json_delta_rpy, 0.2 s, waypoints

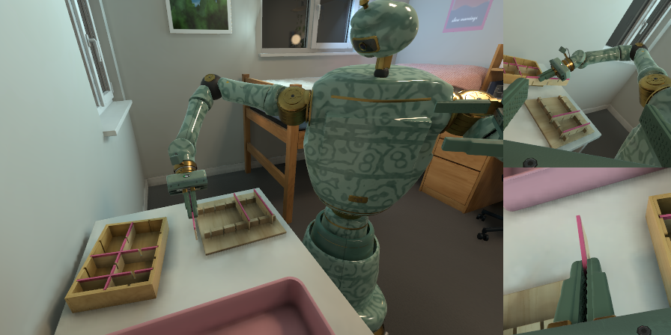R 424 -469 120, 67 45 -60, 55 -84 -2, 3. L 432 51 409, -19 -98 -7, -95 16 28, 110. Base. Camera 892 -161 520, -86 -25 -44, -27 96 -1

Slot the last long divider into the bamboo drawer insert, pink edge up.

{"right": {"position": {"x": 100.2, "y": -68.4, "z": -3.4}, "rotation": {"roll": -0.5, "pitch": -0.1, "yaw": -3.0}, "grip": 0.00}, "left": {"position": {"x": -0.8, "y": 0.1, "z": 0.6}, "rotation": {"roll": 0.0, "pitch": -0.1, "yaw": -0.5}}, "base": {"forward": -0.5, "left": 0.1, "turn_left": 0.0}}
